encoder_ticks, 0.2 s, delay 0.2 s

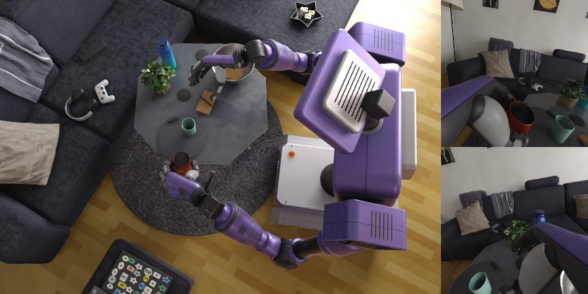R joints 31 24 -8 130 22 -83 72, 796 -274 671, 35 60 -72, 86 -50 0, 105, tips 26 16 218, 37 147 219, 7 147 219, -21 148 213, -48 152 191. L joints 34 13 -13 114 32 -68 45, 841 115 614, 16 -71 -68, -99 -13 -9, 75, tips 26 -29 218, 37 -130 219, 7 -131 220, -22 -125 213, -48 -128 191. Torso joints 159. Camera 496 531 2266, 10 -30 -95, -99 -16 -5
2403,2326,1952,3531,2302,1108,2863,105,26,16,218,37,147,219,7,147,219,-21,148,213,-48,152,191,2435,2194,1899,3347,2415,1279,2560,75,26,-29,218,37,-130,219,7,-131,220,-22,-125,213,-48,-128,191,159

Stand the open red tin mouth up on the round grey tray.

2403,2326,1952,3530,2304,1109,2862,105,26,16,218,37,148,219,7,148,219,-21,148,213,-48,152,191,2482,2186,1776,3269,2336,1412,2772,61,27,-52,214,37,-116,217,7,-123,218,-22,-125,213,-48,-128,191,159
